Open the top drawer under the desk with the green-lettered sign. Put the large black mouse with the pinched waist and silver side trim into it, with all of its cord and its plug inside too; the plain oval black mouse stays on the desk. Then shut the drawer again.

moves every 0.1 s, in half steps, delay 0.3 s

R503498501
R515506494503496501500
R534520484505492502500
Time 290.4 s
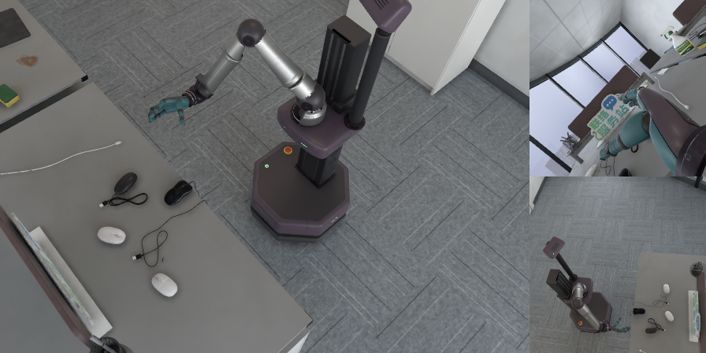C558 R424867537492494401402480510096t515488623i521606624m504606625r487607622l472604602e502805587

R560538472511486503500
R580552464514482504500
R594560456516478505500
R603566451518476504500
R610568447520474503500
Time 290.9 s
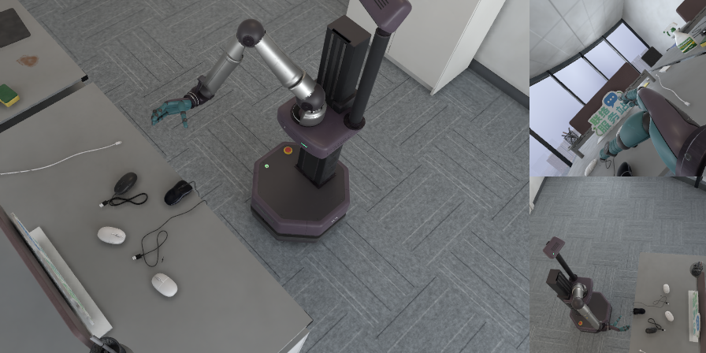C558 R429870535495496400402480506096t515488623i521606624m504606625r487607622l472604602e501805587

R612570447521474505500
R615572447521474505500
R613572448521474505500
R611574445521472505500
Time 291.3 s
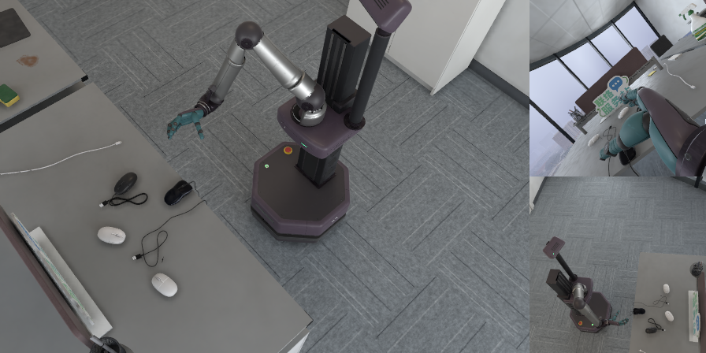C558 R444881527507506400403478492096t515488623i521606624m504606625r487607622l472604602e500806585

R606574440521472505500
R603578433521472505500
R595582428521472505500
R588584423521472505500
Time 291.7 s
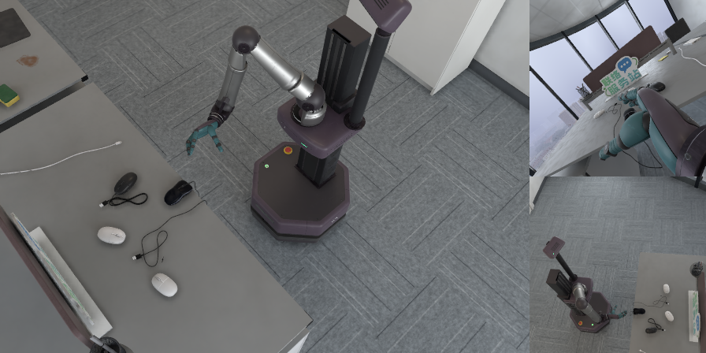C558 R462893519520517404406477476096t515488623i521606624m504606625r487607622l472604602e497808581

R578588417521472505500
R571588412521474505500
R563590407521474505500
R560592404521474505500
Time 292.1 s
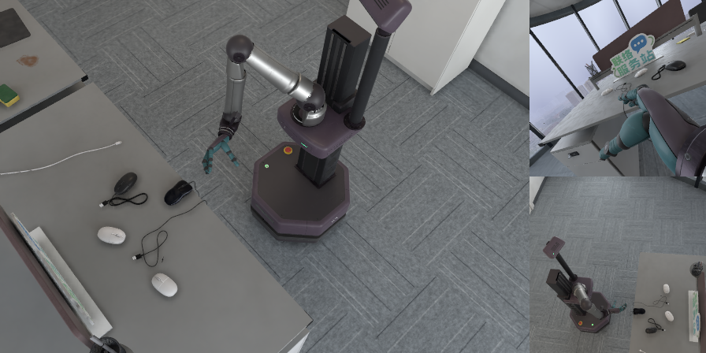C558 R478906508534528410411479459096t515488623i521606624m504606625r487607622l472604602e491814575

R556592402521474505500
R556592402521474505500
R552592399521474505500
R547592397521474505500
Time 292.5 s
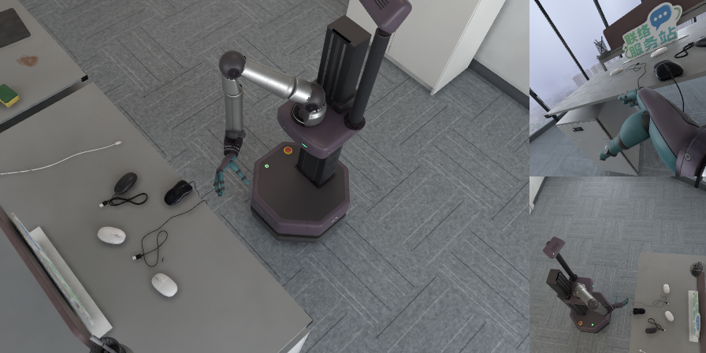C558 R489921493546539420419482444096t515488623i521606624m504606625r487607622l472604602e485823563

R538590393522474507500
R526586388522474507500
R514584386522474507500
R496574391521476505500
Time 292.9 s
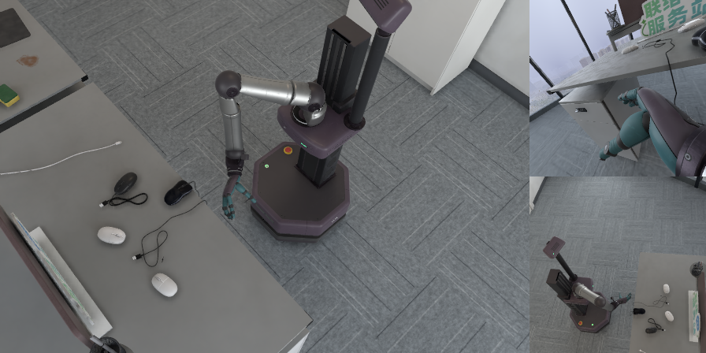C558 R498937478556548433428488431096t515488623i521606624m504606625r487607622l472604602e483832548

R480560399518478504500
R472546415514482504500
R472534431512486505500
R480522454
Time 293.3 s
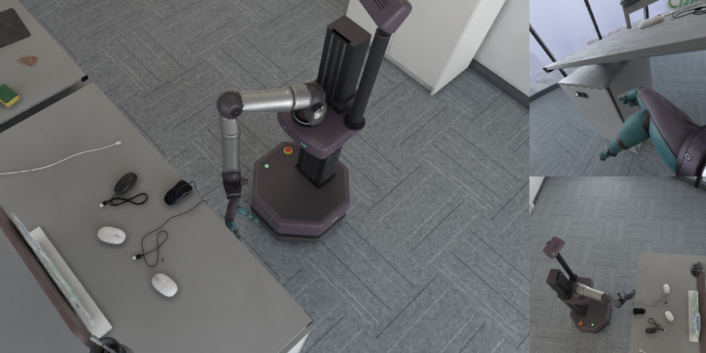C558 R501951460564557448440495420096t515488623i521606624m504606625r487607622l472604602e485841533

R488510474
hold
hold
R500498500500500500500
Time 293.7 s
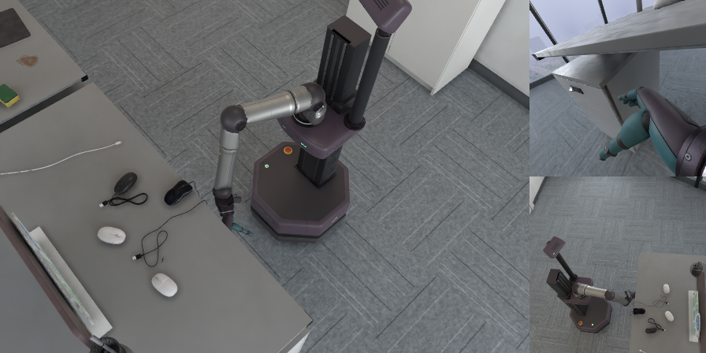C558 R497958449567561458448499415096t515488623i521606624m504606625r487607622l472604602e488847523

hold
hold
hold
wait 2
R500498504
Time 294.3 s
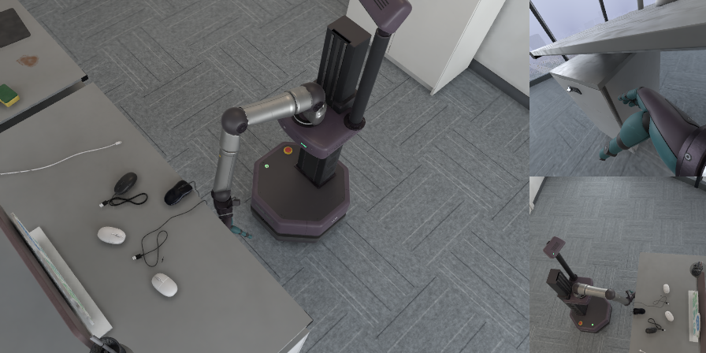C558 R496958447567562459448500415096t515488623i521606624m504606625r487607622l472604602e489847522

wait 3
R504498498
R517500484
R531502470
R542502459
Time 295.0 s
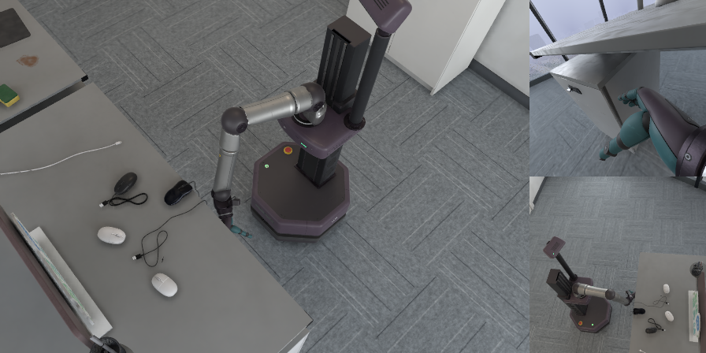C558 R496958447567562459448500415096t515488623i521606624m504606625r487607622l472604602e488847522

R547500457
R543498458
R540498460
R531500470
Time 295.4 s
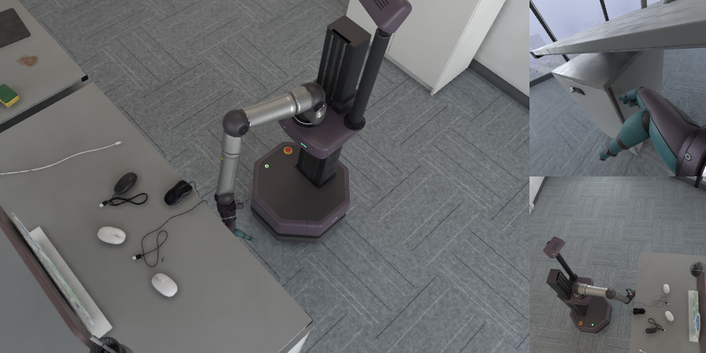C558 R501959443567562459448500415096t515488623i521606624m504606625r487607622l472604602e490848520

R527498479
R530500488
R537500496i503503499m502503500
R546502505i504504499m502504500
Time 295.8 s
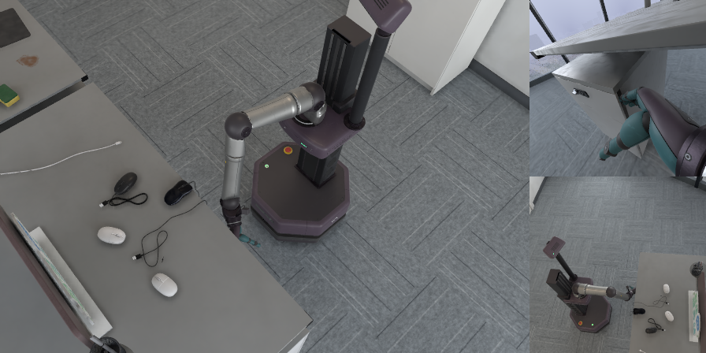C558 R505958438566562458446500416096t515488623i519603625m503604625r487607622l472604602e492848517

R553502515m502504500
R563500532i508498502m501500500
R576500548i509492504
R593498568500490500500i509486507m502492502
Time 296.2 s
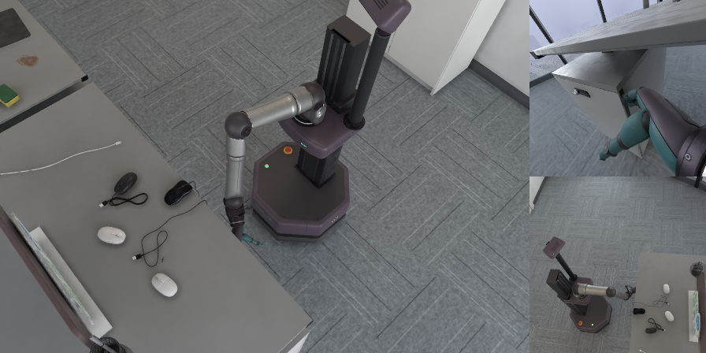C558 R507958439565562456445500417096t515488623i516612621m504608625r487607622l472604602e492848517

R604498583i510482508m502489502
R610498586501490502500i509484507m501492501
R614498589502490504500i508487505m500497500
R618498589i507491503m499501500
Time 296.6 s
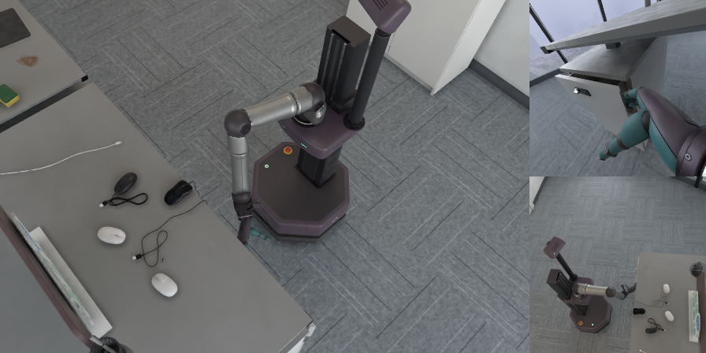C558 R517958446565562456444500417096t515488623i517613621m504608625r487607622l472604602e491846518

R618498589502492504500m499503500
R615498588502492504500i507494502
R612498585502492504500
R603498577502492504500i506496501
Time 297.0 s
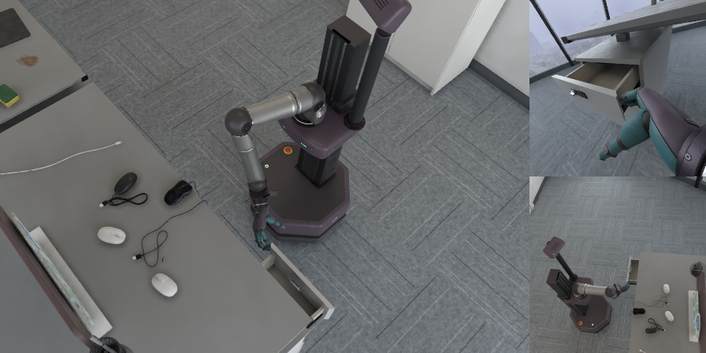C558 R532958461564564458445500416096t515488623i521603625m504604625r487607622l472604602e492844519

R591498567502494504500i506497501
R576498552i506499501
R560500540501494502500i505501500
R538500528i503501500
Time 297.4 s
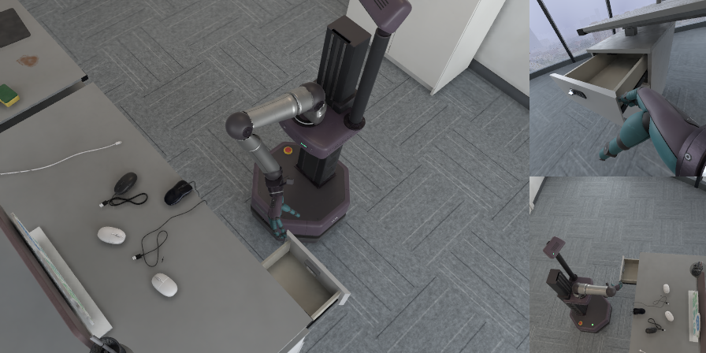C558 R548958474563566459446500416096t515488623i522600626m504606625r487607622l472604602e493847517

Ri500502499
hold
Ri498502500
hold
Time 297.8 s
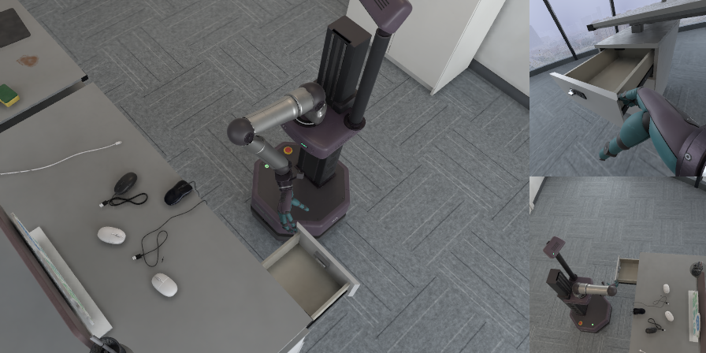C558 R557958480563567461447500415096t515488623i526603625m504606625r487607622l472604602e494851514

Ri499502499
Ri499501500
R495498503t500505501i497494501m500495500r500495500l500497502
R473492510i497494501
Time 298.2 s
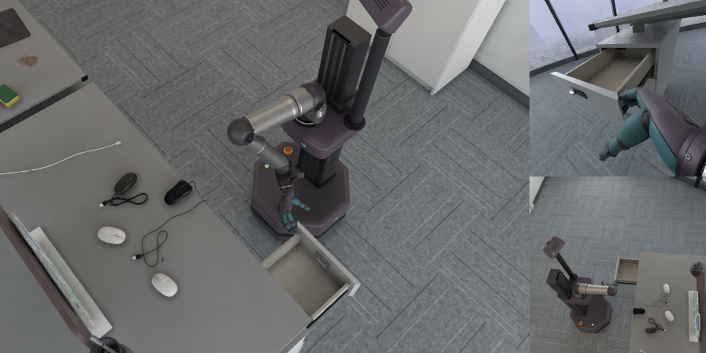C558 R557958481563567461448500415096t515488623i525605624m504606625r487607622l472604602e494852513

R450486520t500505501i498497501m500495500r500495500l500497502
R429476529497496506500t500504501i499498501m500501500r500494500l500495502e482446542
R418468533494492514500t500502500i499499500m500498500r500498500l500498501e489434542
R412458534490486524500
R412452534488482532500
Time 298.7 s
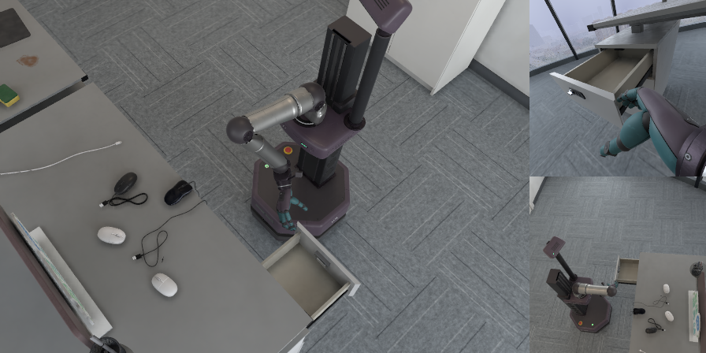C558 R554958482563567461448500415093t515493624i522601625m504601625r488602622l472601604e493850516

R415448532486480537500r500501500
R421448531485478540500
R425446529483476541500
R427446528483476541500
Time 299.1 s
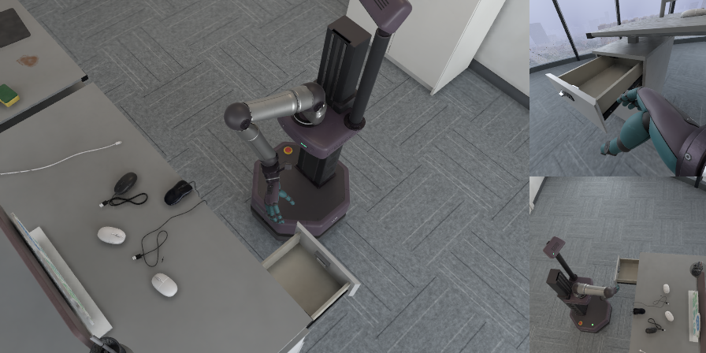C558 R540952487558572462454491412090t515495624i521599625m504599625r488599622l472599605e491839523

R425444529481476540500
R421444531481478540500
R418442533479478541500
R414440535479478541500
